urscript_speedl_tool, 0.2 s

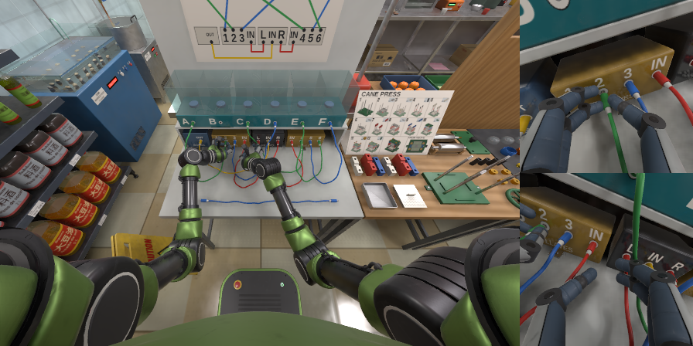R -42 625 577, -4 36 93, 90 -39 19, 26, tips 0 -22 145, 12 21 146, -12 21 146. L -172 625 617, 15 37 91, 92 29 -27, 8, tips 0 11 145, 12 -19 146, -12 -10 144. Base. Head 0 55. Camera 1503, 0 82 57, 100 0 0

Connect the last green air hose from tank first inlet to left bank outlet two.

speedl(in_tool([0.001, 0.000, -0.002, 0.00, 0.00, 0.00]), a=5) # right
rq_move(202) # right
set_thumb([0.000, 0.000, 0.000]) # right
set_index([0.000, 0.007, 0.004]) # right
set_middle([0.000, 0.000, 0.000]) # right
speedl(in_tool([0.002, 0.004, 0.009, 0.29, -0.17, 0.86]), a=5) # left
rq_move(254) # left
set_thumb([0.000, 0.000, 0.000]) # left
set_index([0.000, 0.000, 0.000]) # left
set_middle([0.000, 0.000, 0.000]) # left
set_base([0.000, 0.000, 0.00])
set_head([0.00, 0.00])
